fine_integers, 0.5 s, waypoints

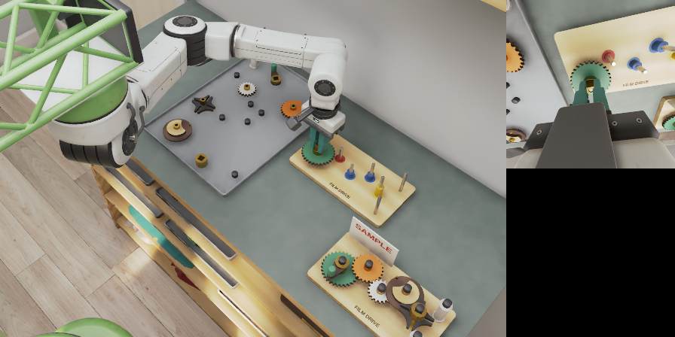R 793 -142 887, 0 0 -100, 0 -100 0, 14. Base. Camera 87 -632 1916, 42 43 -80, 70 -71 -2
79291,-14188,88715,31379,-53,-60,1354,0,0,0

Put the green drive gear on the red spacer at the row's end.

79247,-14227,87528,31380,-61,-55,0,15,-1,-3
